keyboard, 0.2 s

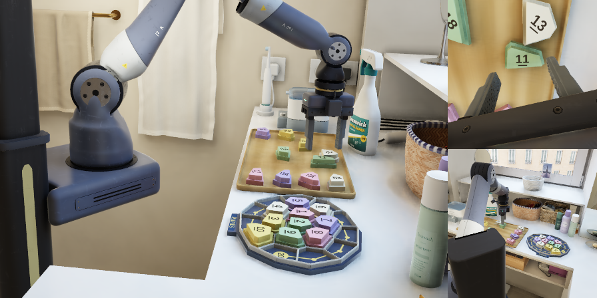R 252 351 1216, 0 100 0, 98 0 20, 64. Base. Camera 414, 1 29 96, 100 -4 0

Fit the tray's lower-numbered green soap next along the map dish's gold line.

> f1 w1 q1
